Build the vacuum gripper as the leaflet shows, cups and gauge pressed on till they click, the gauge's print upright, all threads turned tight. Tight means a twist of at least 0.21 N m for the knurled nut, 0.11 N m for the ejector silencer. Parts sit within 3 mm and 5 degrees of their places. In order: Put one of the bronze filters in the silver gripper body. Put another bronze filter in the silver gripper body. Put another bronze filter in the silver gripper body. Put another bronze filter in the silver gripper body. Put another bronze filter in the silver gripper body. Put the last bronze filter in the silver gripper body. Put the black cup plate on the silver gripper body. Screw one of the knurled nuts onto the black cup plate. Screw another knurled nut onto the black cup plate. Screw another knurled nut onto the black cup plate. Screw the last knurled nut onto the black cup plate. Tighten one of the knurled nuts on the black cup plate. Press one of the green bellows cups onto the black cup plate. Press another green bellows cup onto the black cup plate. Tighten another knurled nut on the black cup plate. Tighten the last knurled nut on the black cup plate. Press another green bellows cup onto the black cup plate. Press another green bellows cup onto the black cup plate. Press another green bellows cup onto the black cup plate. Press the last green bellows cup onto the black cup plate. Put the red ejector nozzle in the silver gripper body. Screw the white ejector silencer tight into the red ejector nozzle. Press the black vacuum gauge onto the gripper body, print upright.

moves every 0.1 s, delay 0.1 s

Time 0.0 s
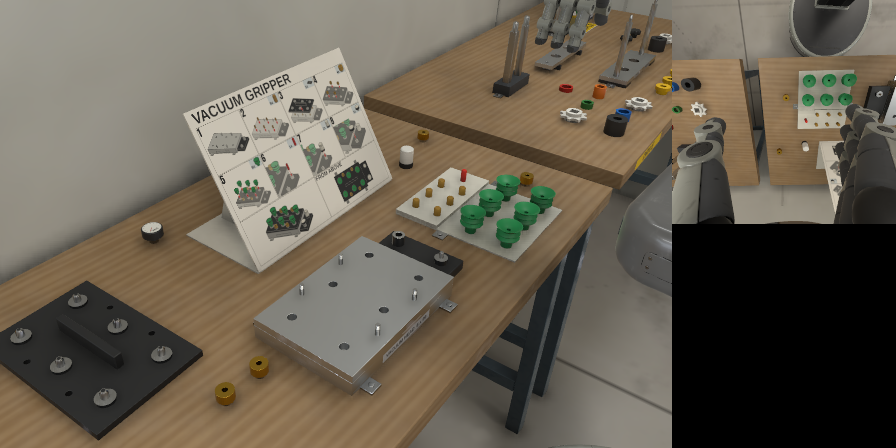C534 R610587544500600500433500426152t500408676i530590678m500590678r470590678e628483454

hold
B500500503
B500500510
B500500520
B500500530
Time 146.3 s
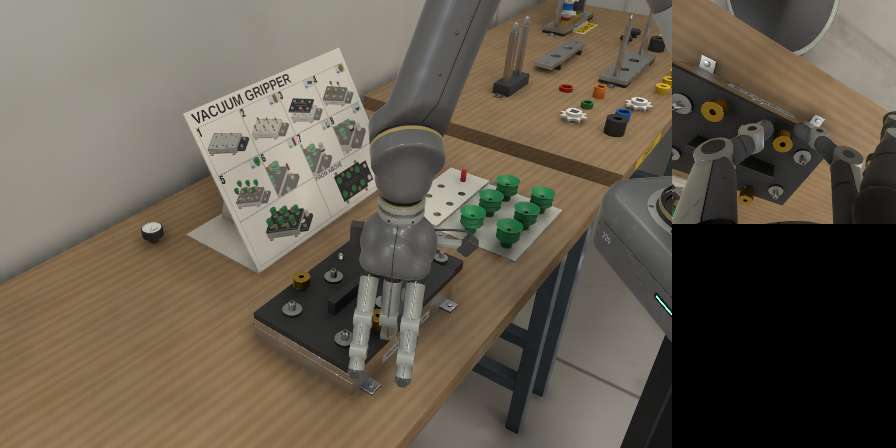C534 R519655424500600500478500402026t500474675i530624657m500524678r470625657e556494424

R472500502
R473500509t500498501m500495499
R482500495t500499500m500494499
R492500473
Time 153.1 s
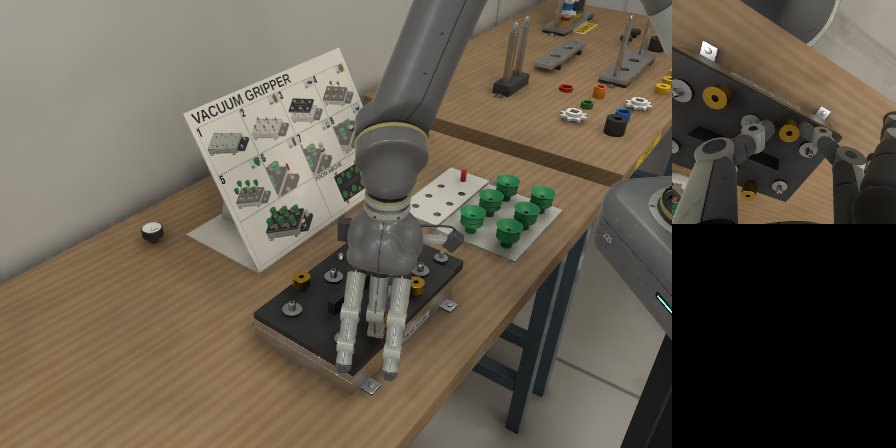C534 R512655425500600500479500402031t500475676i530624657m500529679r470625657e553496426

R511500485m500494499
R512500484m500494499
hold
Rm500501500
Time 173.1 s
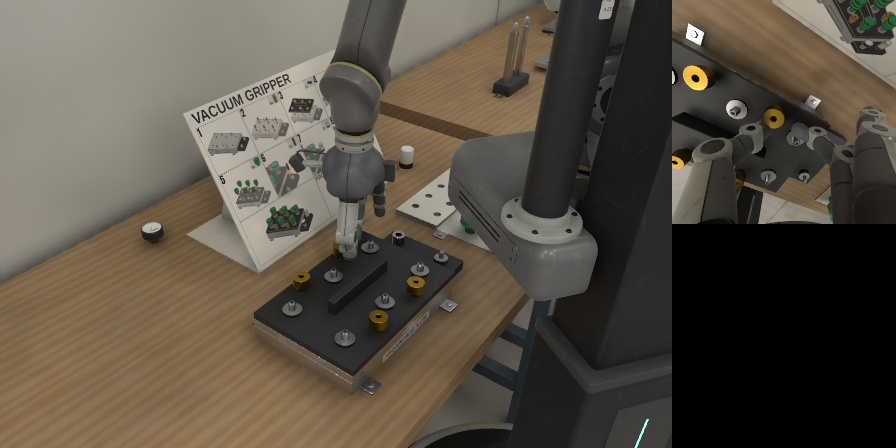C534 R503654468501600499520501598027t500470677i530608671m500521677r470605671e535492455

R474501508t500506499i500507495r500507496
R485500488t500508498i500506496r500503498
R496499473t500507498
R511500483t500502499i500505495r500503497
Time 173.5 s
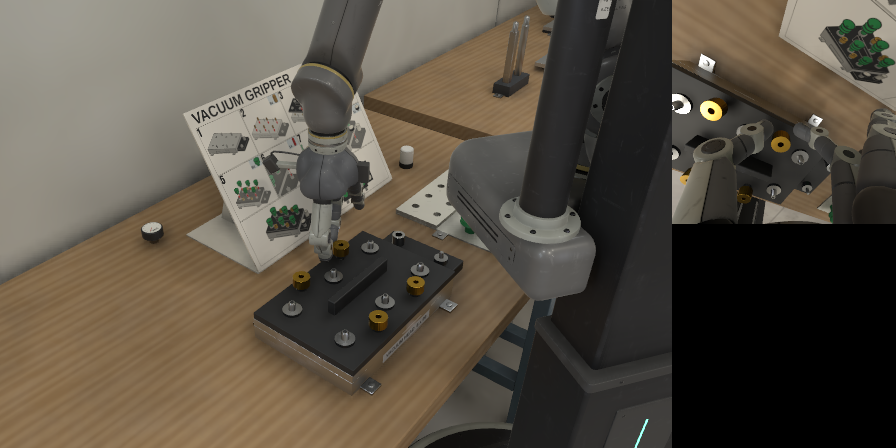C534 R494654465500600500521500598026t500474676i530616665m500523678r470616664e531494453

R522500498t500499500i500506495r500506495
R529501495
R524500494m500494499
R515500513m500493499
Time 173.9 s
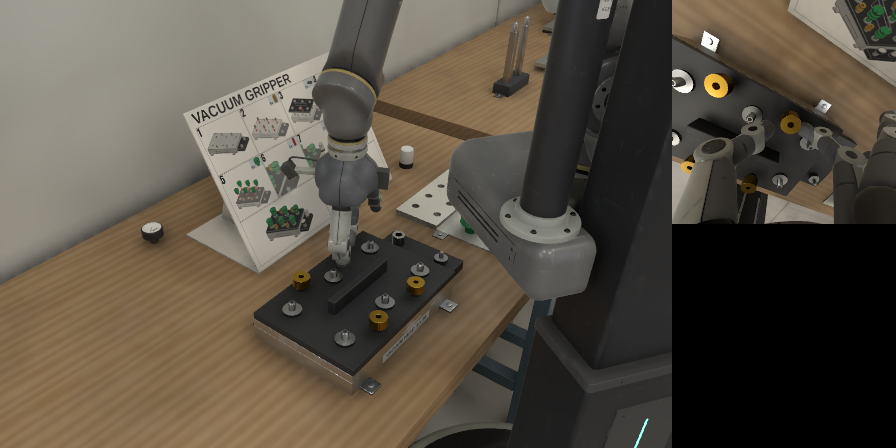C534 R503654462500600500521500598029t500475675i530622659m500527678r470621660e534492451

R504500527m500497500r500502499
R490500516i500501499m500500501r500502498
R478500503m500501500r500502498
R470500507t500503500r500501499
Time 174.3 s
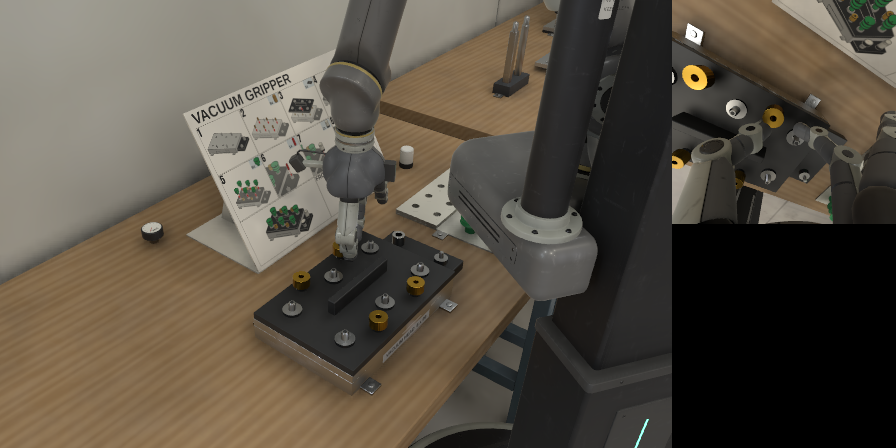C534 R504654468501600499521500598030t500470676i530623659m500523678r470623659e535492455

R474501508t500506499i500501499
R484501488t500508499
R496500473t500507499
R511499483t500502499
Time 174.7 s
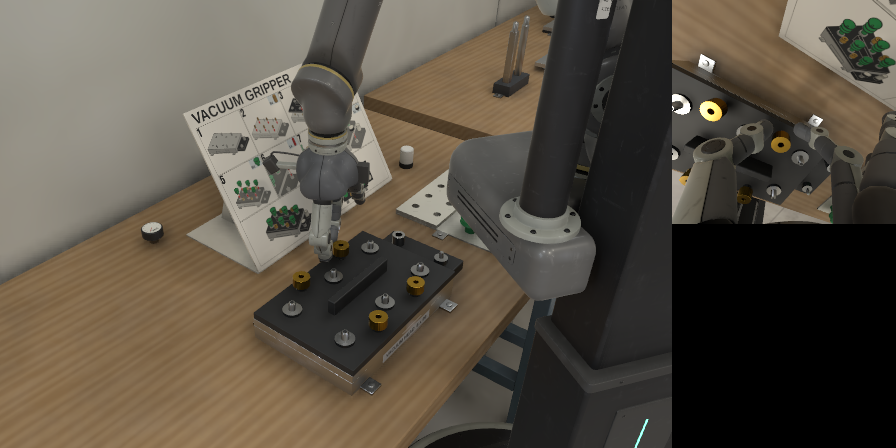C534 R494654465500600500521500598027t500474676i530624658m500524678r470624657e531494453

R522499498
R529500495t500498500
R524500494m500493499
R515500514m500493498
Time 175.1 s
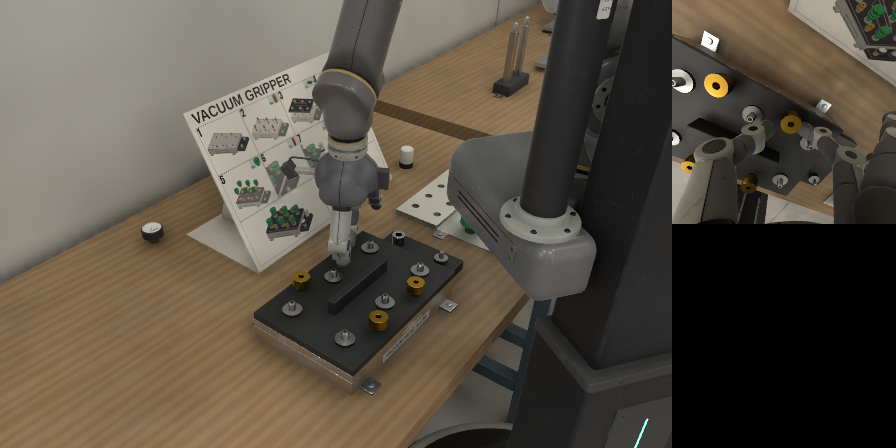C534 R503654462500600500521500598029t500475675i530624658m500527679r470624657e534492451

R504501528m500497499
R489501516i500501499m500501500r500501499
R478500502t500501500
R470500507
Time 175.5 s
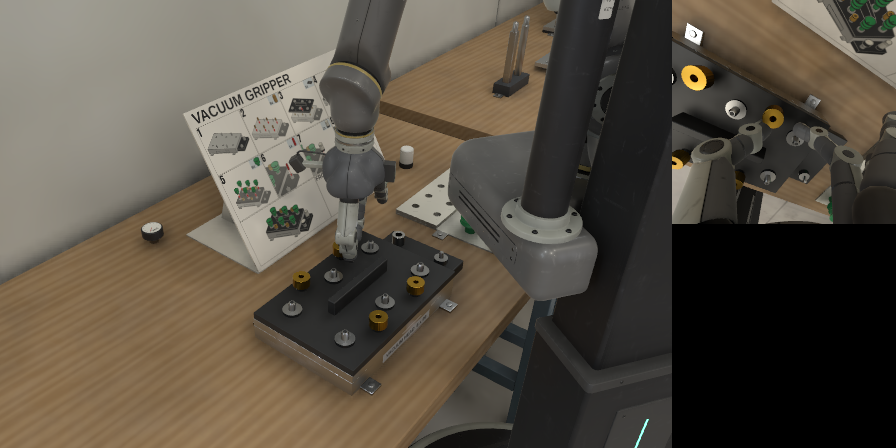C534 R504654468501600499520501598030t500470677i530624657m500523678r470624657e535492455

R474501508t500507499
R485500488t500508498
R496499473t500507498
R511499483t500502499
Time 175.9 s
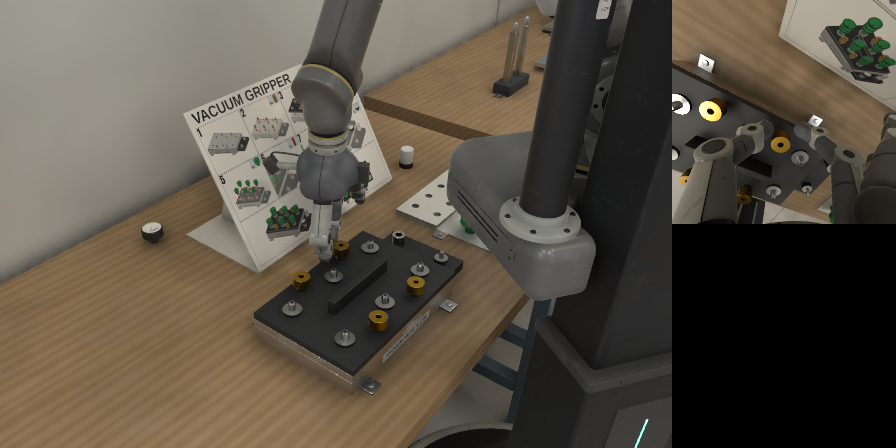C534 R494654465500600500521500598027t500474676i530625657m500524678r470625657e531494453

R522500498t500499500
R528501495m500496499
R524500494m500493499
R515500514m500493499
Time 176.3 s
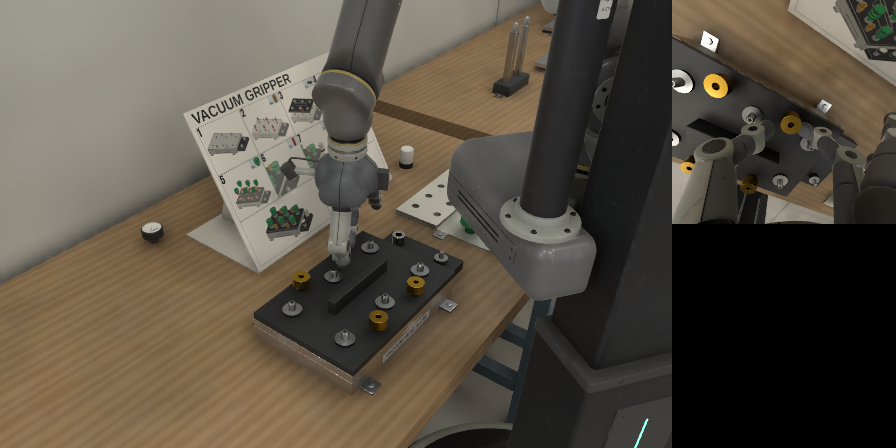C534 R503654462500600500521500598029t500475675i530625657m500527679r470625657e533492451

R504500527m500497499
R489500516m500500499
R478500502m500501500
R470500507
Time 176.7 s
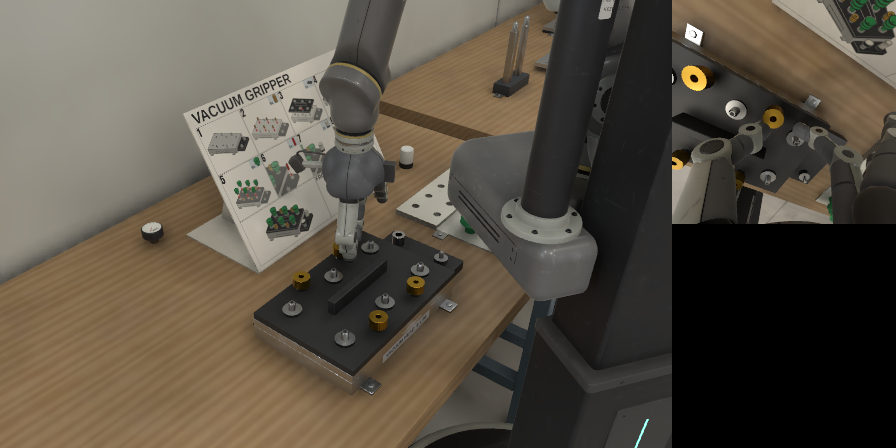C534 R503654468501600499520500598030t500470676i530625657m500523677r470625657e535492455

R474501508t500506499
R485501488t500508499
R496500473t500507499
R511499484t500502500
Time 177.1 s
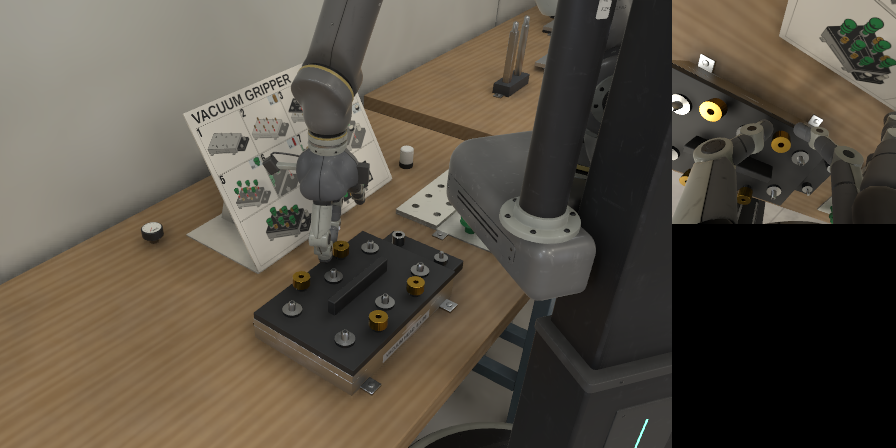C534 R494655465500600500521500598026t500474676i530625657m500524678r470625657e530494453

R522499498t500499500
R529501495
R524500494m500494499
R515500513m500493498
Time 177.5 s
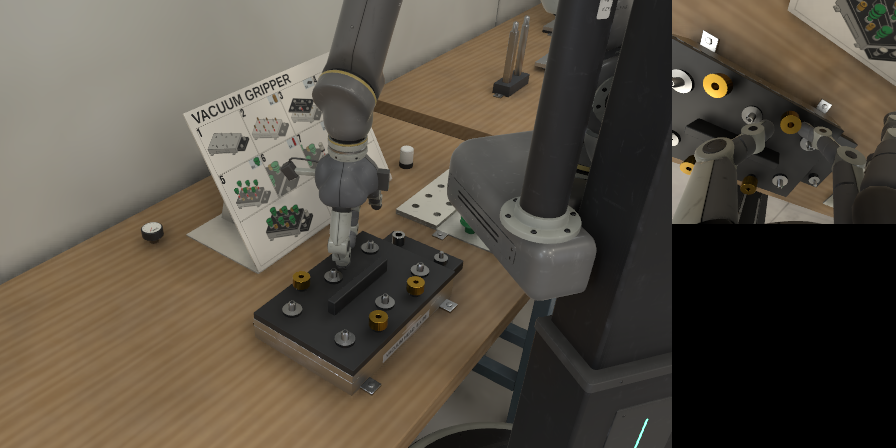C534 R503655462500600500521500598029t500474676i530625657m500527679r470625657e533492451

R504500527m500498499
R490500516
R478500502e492505502
R470500507t500503499
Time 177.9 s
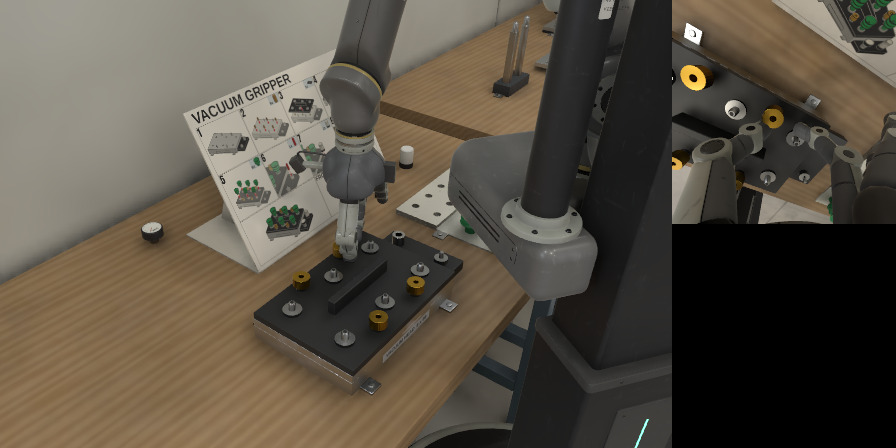C534 R504654468501600499520500598030t500470677i530625657m500523678r470625657e534492455

R474501508t500506499
R484500488t500508498
R496499473t500507498
R511500484t500502499
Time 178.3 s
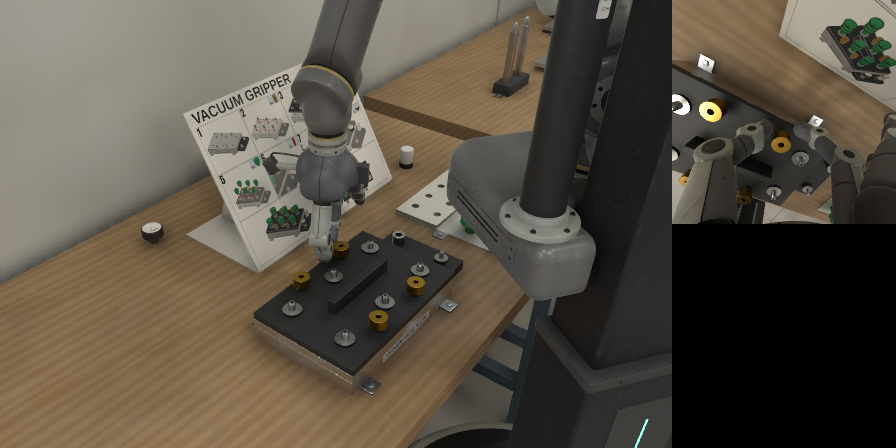C534 R494655465500600500521500598026t500474676i530625657m500523678r470625657e531494454

R522500498
R529501494t500499501m500497500
R524500494m500494499
R515500514m500493499
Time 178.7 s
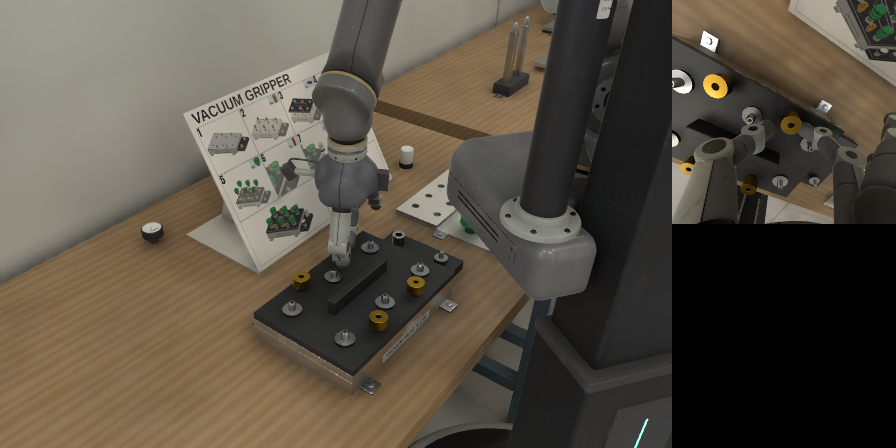C534 R503655462500600500521500598030t500475676i530625657m500528679r470625657e533492452

R504500528t500499500m500497499
R490500516
R478500502m500501500
R470500507t500505499
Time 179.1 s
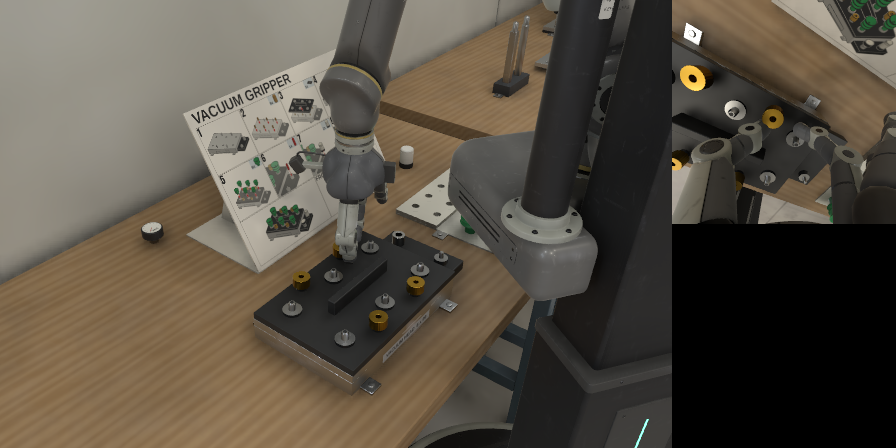C534 R503655468501600499520500598031t500469677i530625657m500523678r470625657e534492456

R476500514t500507498
R489500511t500509498
Rt500509498
Rt500508498
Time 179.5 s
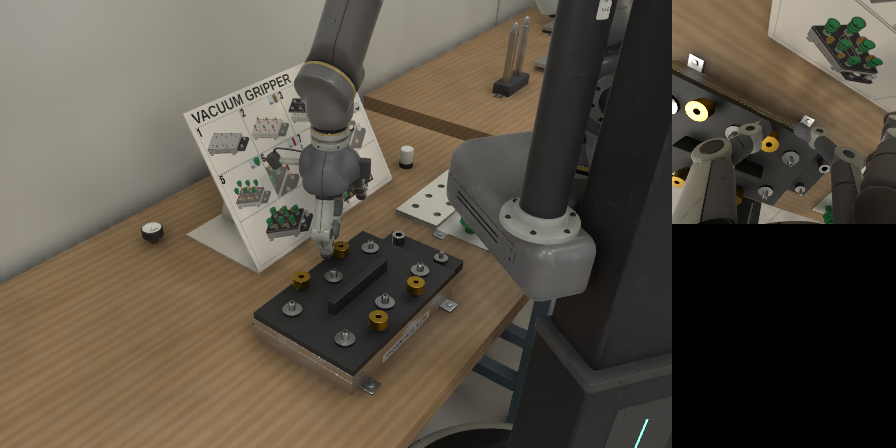C534 R495655472500600500521500598029t500471676i530625657m500524678r470625657e531495457

Rt500507498
Rt500506498
R500500490
R496500473
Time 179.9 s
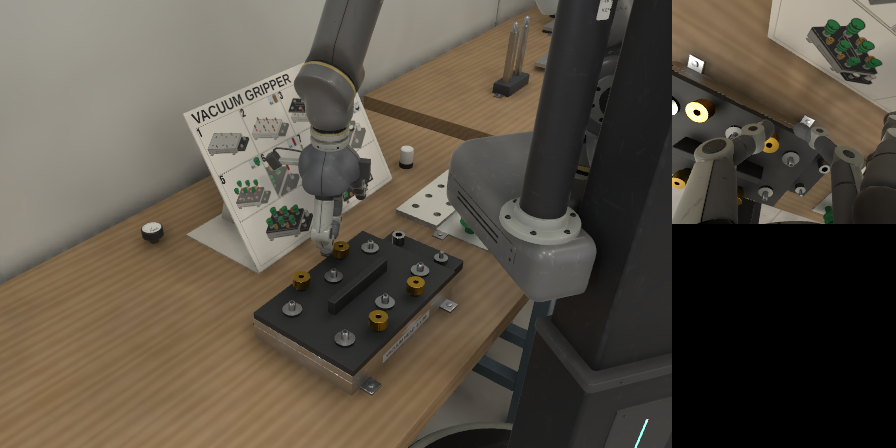C534 R495655471500600500521500598025t500475675i530625657m500524678r470625657e531495457

R501500472
R514500489t500498501
R524500499t500496501
R528500492
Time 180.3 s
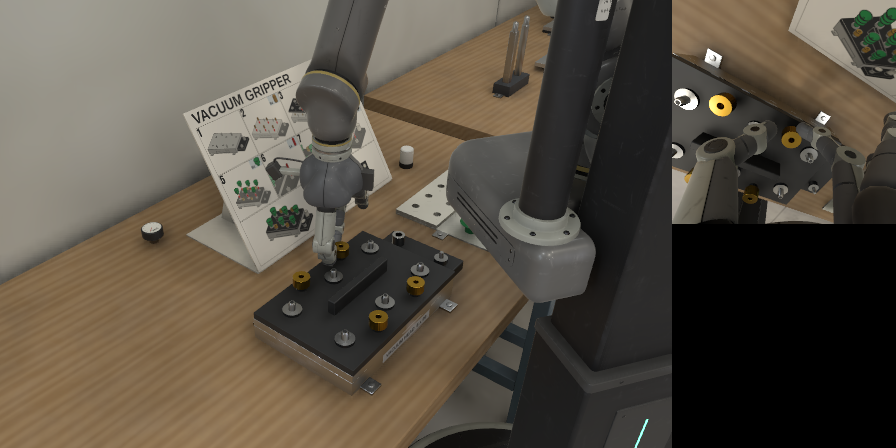C534 R497655464500600501521499598027t500478675i530625657m500528679r470625657e531494451

R522500497t500497501m500494499
R514500518t500498501m500493499
R501500526m500498500
R486500512
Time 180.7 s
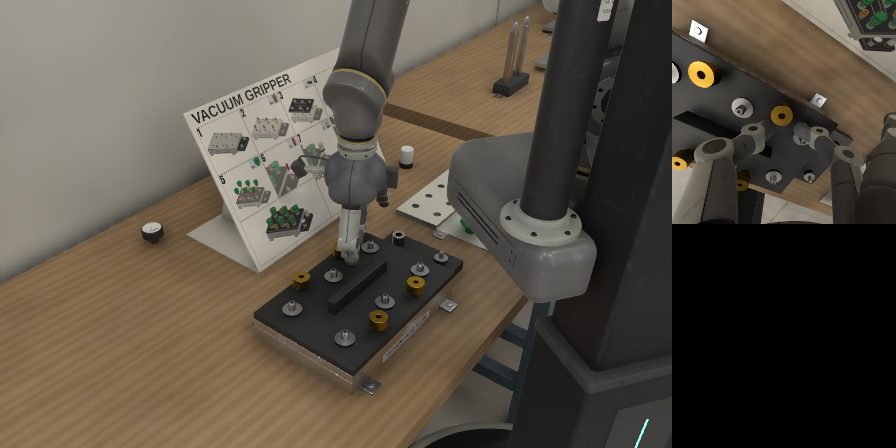C534 R505655467500600500521500598025t500474676i530625657m500523678r470625657e535492454

R475500502m500501500
R470500509t500504499
R476500505t500507498
R486500483t500508498
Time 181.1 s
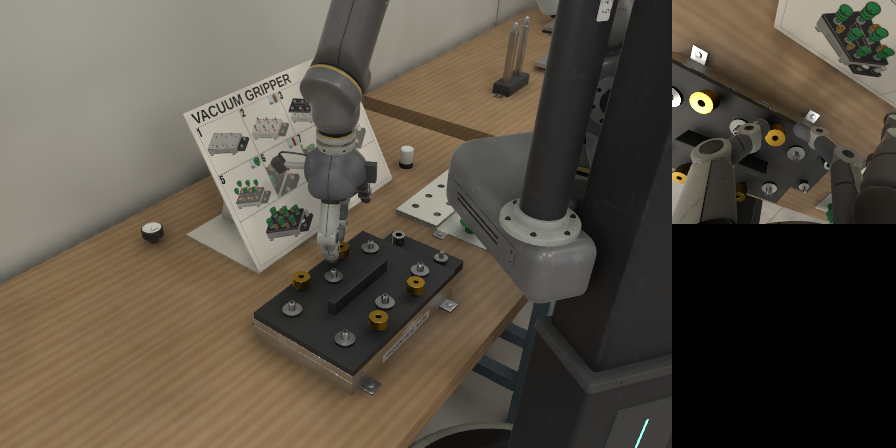C534 R496655470500600500520500598031t500469677i530625657m500524678r470625657e532494456

R499500473
R514500488t500501500
R523500499t500499500
R529501492
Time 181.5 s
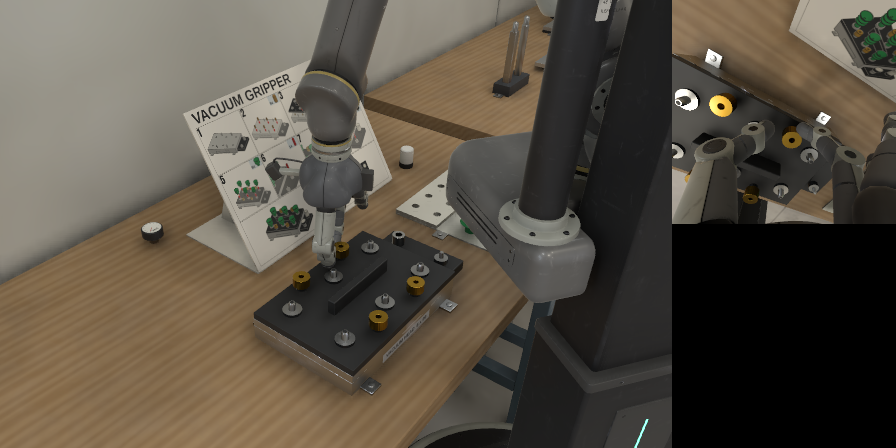C534 R497655464500600501521499598030t500475676i530625657m500528679r470625657e531494451

R523500497m500494498
R514500519m500493498
R501500527m500498499
R486500511m500500501
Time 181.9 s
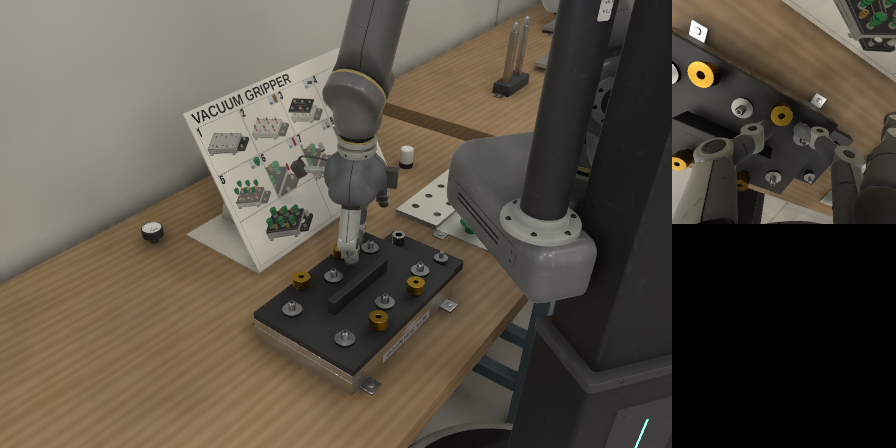C534 R505655467500600500521500598026t500474676i530625657m500523677r470625657e534492454

R475500502m500501501
R470500510t500505499
R477500505t500507499
R486500482t500509499
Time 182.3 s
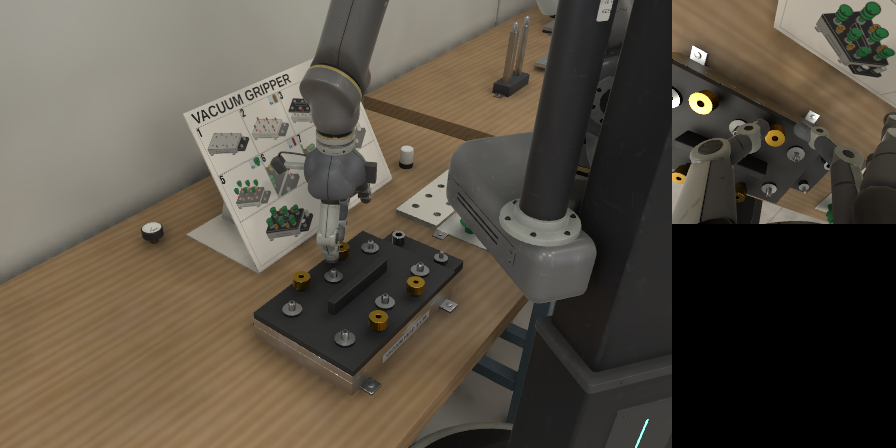C534 R496655470500600500521500598032t500469677i530625657m500524678r470625657e531494456

R499500473t500506499
R514500488t500501500
R523500499t500499500
R529500492m500496499
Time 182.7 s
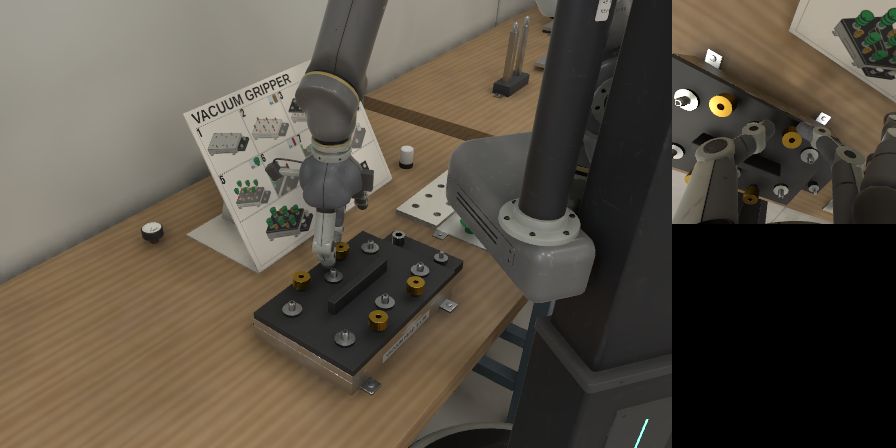C534 R497655464500600501521499598030t500475676i530625657m500528679r470625657e531494451

R523500497m500494498
R514500519t500499500m500493498
R501500527m500498499
R486500511
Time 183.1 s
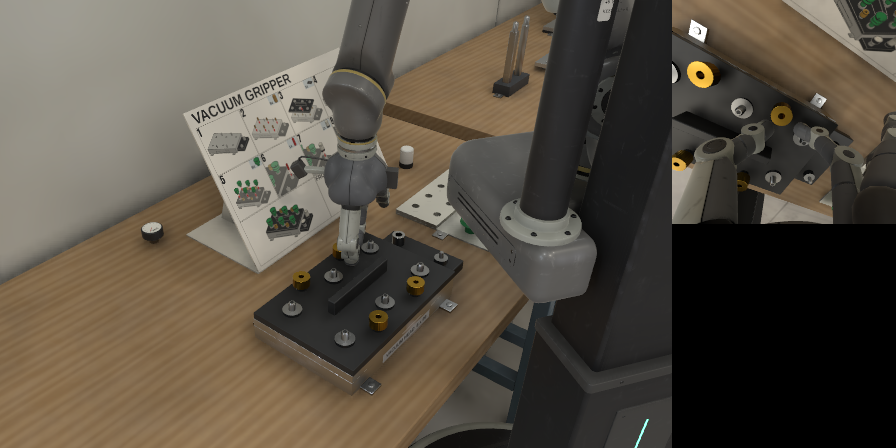C534 R505655467500600500521500598026t500474676i530625657m500523678r470625657e534492454

R475500502m500501500
R470500510t500504499
R477501505t500507498
R486500483t500508498e494503489
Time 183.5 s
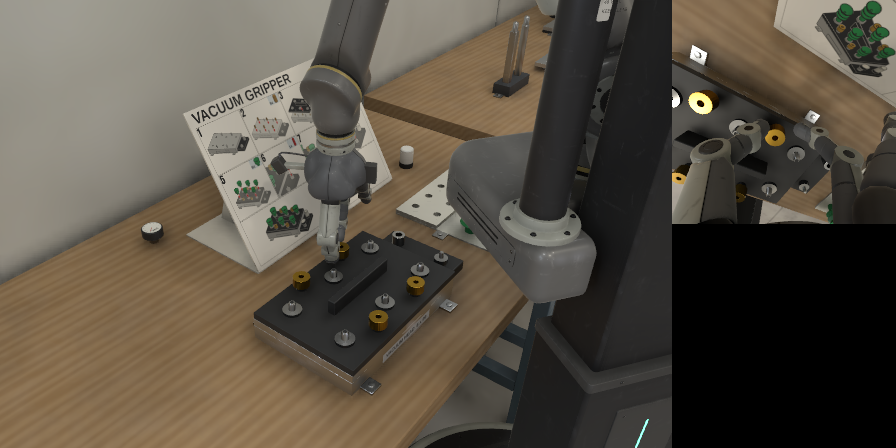C534 R496655470500600500521500598032t500469677i530625657m500524678r470625657e531494455

R498500473t500506498
R514500488t500501500
R524500499
R529500492t500499501m500496500
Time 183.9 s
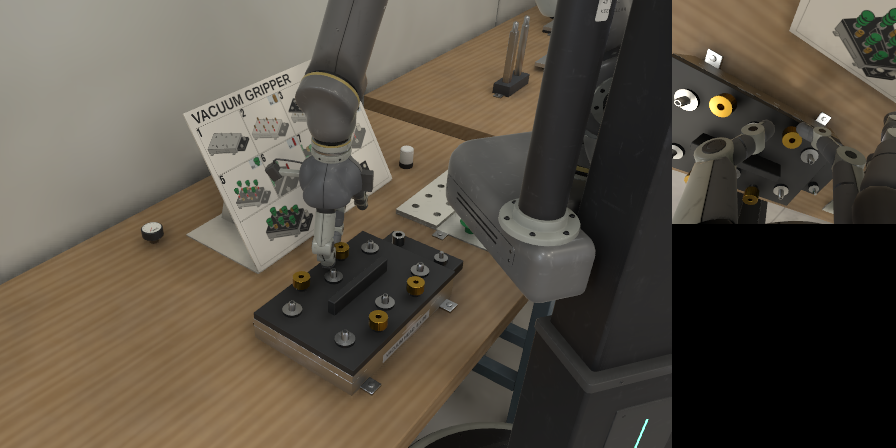C534 R497655464500600501520499598030t500475675i530625657m500529679r470625657e531494452

R523500497m500493499
R514500519m500493499
R501500527m500497499
R486500511m500501500
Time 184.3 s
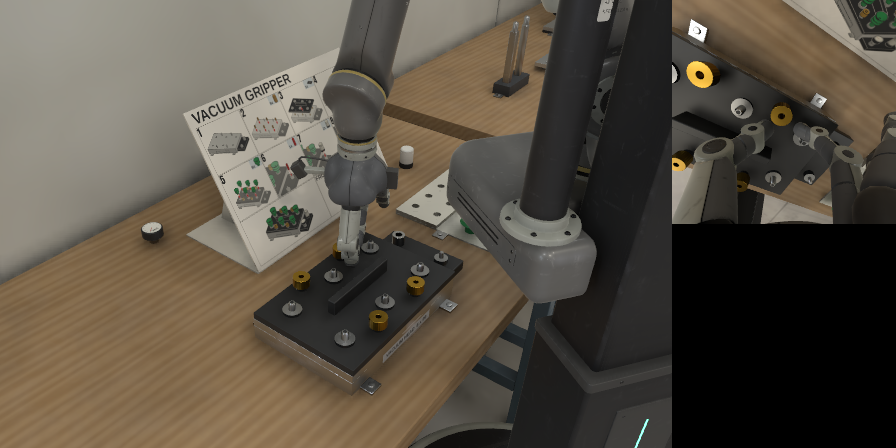C534 R505655467500600500521500598025t500474676i530625657m500523678r470625657e534492455

R475500501
R468500509t500503499
R472500506
R485500484t500509497
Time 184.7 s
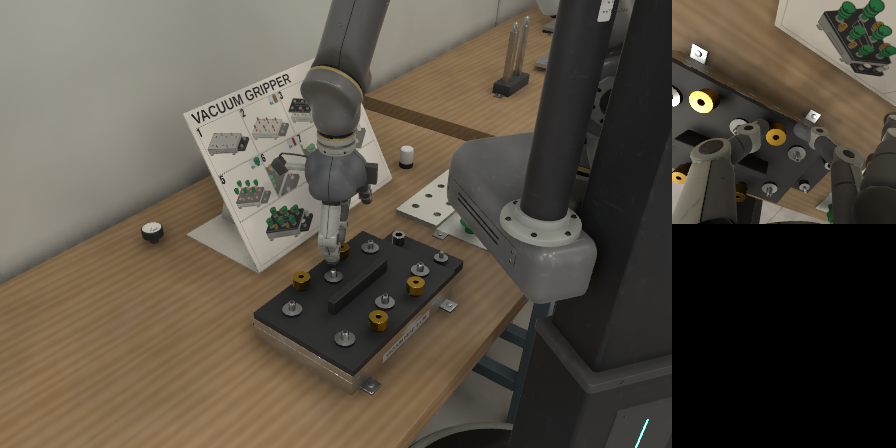C534 R496655470500600500520500598031t500469677i530625657m500524678r470625657e532494456

R500500473t500504499
R514500488t500501500
R523500499m500499500
R529500493t500499500m500495499
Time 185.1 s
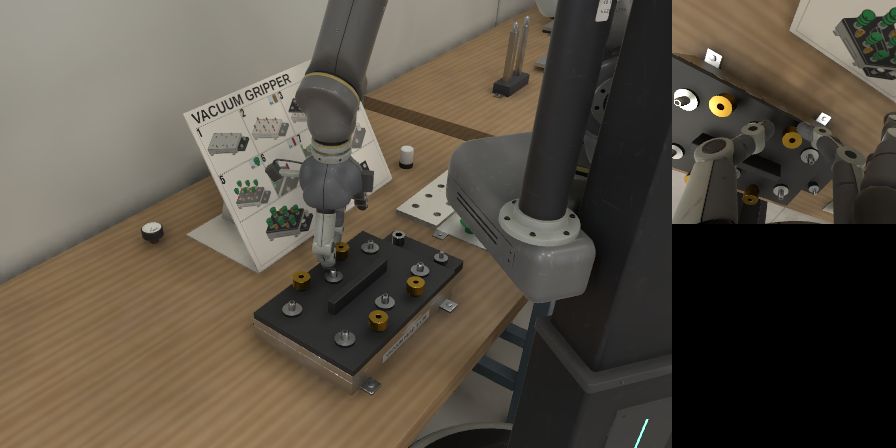C534 R497655464500600501520499598031t500475676i530625657m500529679r470625657e531494452

R516500493
R495501508m500493498
R487501517
R491500510
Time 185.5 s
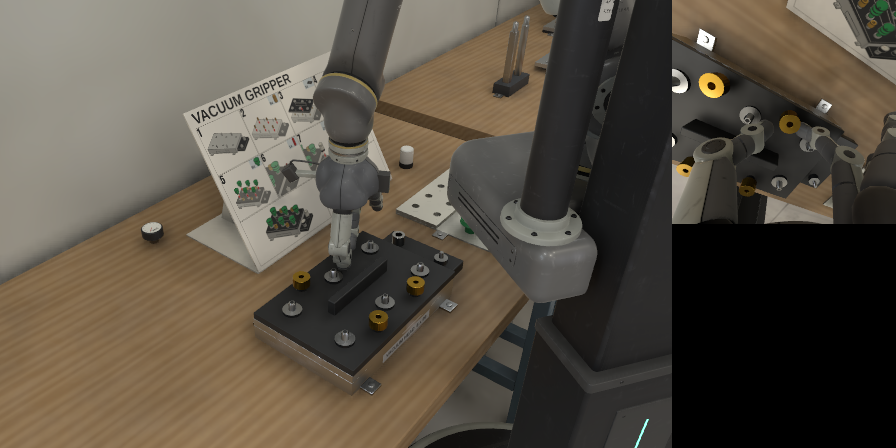C534 R501656465500600500521500598028t500474676i530625657m500525678r470625657e532493453

R498500502m500499500
R500500500m500501500
hold
hold
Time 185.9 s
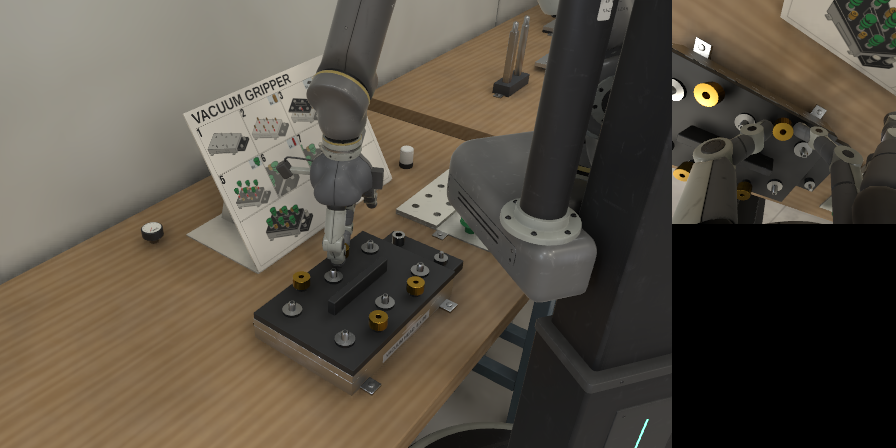C534 R500656466500600500521500598026t500473676i530625657m500523678r470625657e532494454

Rt500499500m500497500
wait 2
Rm500496500
Rt500501500m500500501
Rt500515495i500496503m500480492r500496504
Rt500528488i500493506m500460478r500493506
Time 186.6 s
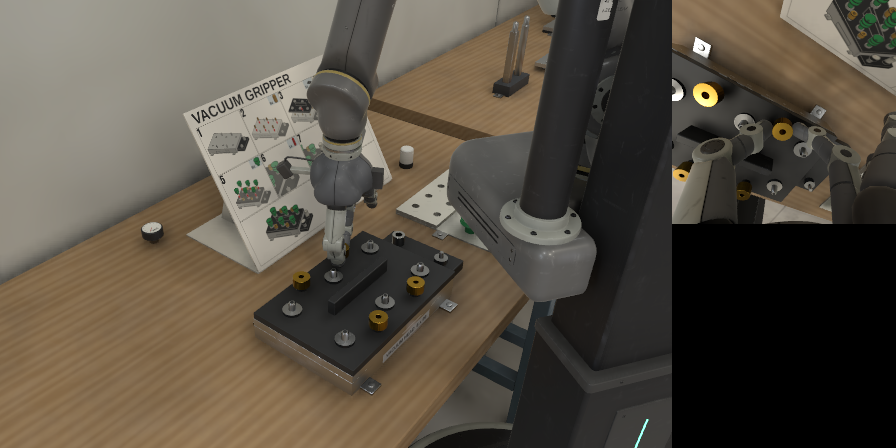C534 R500656466500600500521500598024t500473676i530625657m500521678r470625657e532494454

Rt500537481i500493506m500449465r500493506
R500499500500502500500t500535482i500492506r500492506
R500499500500508500500t500536482i500492506m500449466r500492506
R500499500500514500500i500492506r500492506
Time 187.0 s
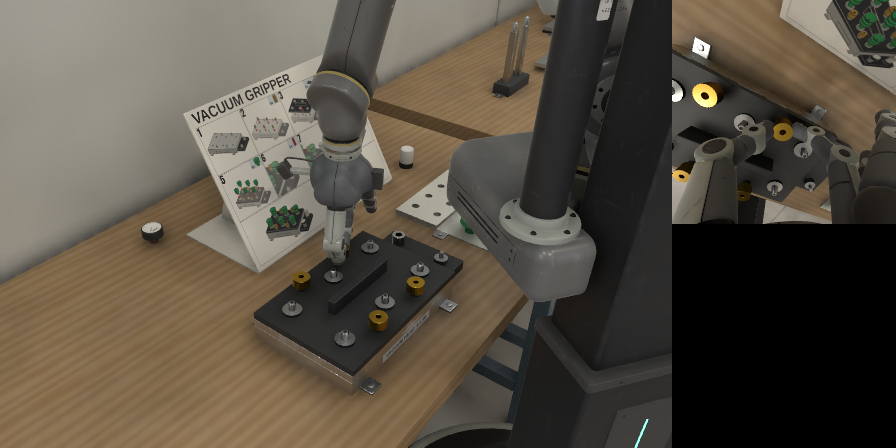C534 R500656466500600500522500598018t500476675i530617663m500518677r470618663e532494454

R500499500500518500500t500535482i500492505r500492505
R500499500500518500500i500492505r500492505
R500499500500513500500i500492505r500492505
R500499500500508500500i500492505r500492505
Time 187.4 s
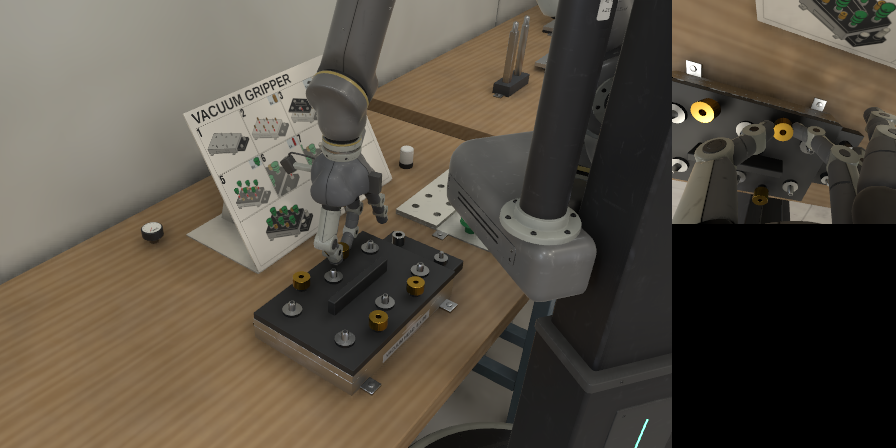C534 R500656466501600500545499589018t500477674i530607670m500518677r470608670e531494452

R500499500500507500500i500492504r500492504
R500500500500499500500
Ri500496502
Ri500496502r500496501
